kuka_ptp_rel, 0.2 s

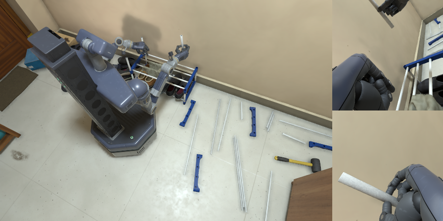R joints -25 21 18 106 -9 -36 91, 621 -107 579, 77 64 0, 64 -77 0, 3, tips 16 33 106, 19 57 109, 6 45 62, -10 43 56, -22 42 51. L joints 71 38 -69 106 80 -62 -40, 489 151 433, 30 -38 -88, -54 69 -48, 0, tips 21 -44 80, 17 -48 125, 7 -43 74, -10 -40 66, -22 -38 60. Torso joints 41. Base. Camera -253 -754 1586, 34 34 -88, 64 -76 -5

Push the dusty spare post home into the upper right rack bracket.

R: PTP_REL {A1 -0.06, A2 -0.02, A3 -0.01, A4 0.14, A5 -0.09, A6 -0.07, A7 0.04}
R: GRIP(0.0)
L: PTP_REL {A1 0.12, A2 -0.04, A3 0.00, A4 0.11, A5 0.04, A6 -0.05, A7 -0.03}
SET_base({forward 45.1, left -26.1, turn_left -1.60})
